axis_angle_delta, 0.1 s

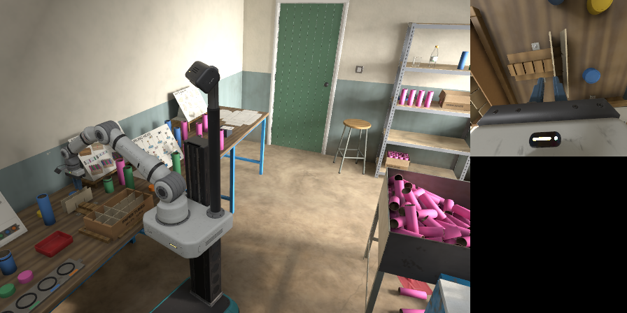R 164 -670 141, 0 1 -100, 16 -99 0, 18. Base. Camera 837 917 1057, -73 -53 -43, -59 81 1

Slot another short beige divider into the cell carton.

position: 0.2 -1.3 -1.3; rotation: -0.27 0.04 0.96 2.6
base: 0.0 0.0 0.0
